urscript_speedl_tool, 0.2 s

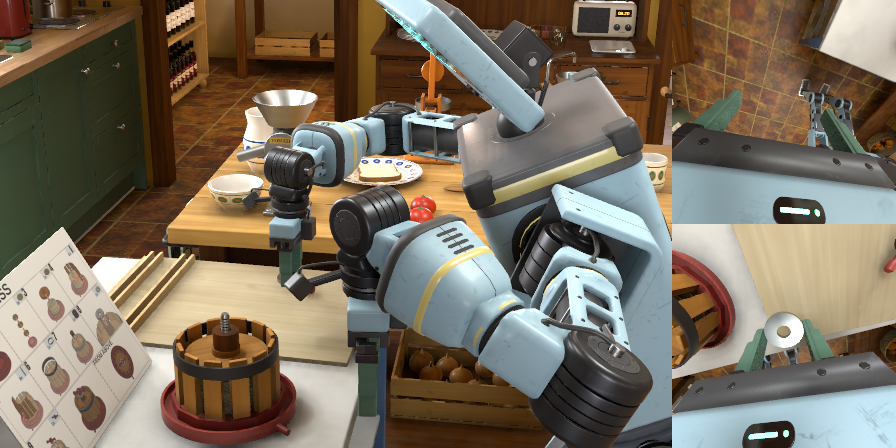R -86 788 1755, 0 100 -1, 25 1 97, 50. L 38 633 1096, 1 100 0, 6 0 100, 110. Base. Camera 944, 0 37 93, 100 0 0

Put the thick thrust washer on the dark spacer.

speedl(in_tool([0.055, -0.247, -0.067, 0.00, 0.01, -0.76]), a=5) # right
rq_move(160) # right
speedl(in_tool([0.000, 0.000, 0.000, 0.00, 0.00, 0.00]), a=5) # left
rq_move(0) # left
set_base([0.000, 0.000, 0.00])
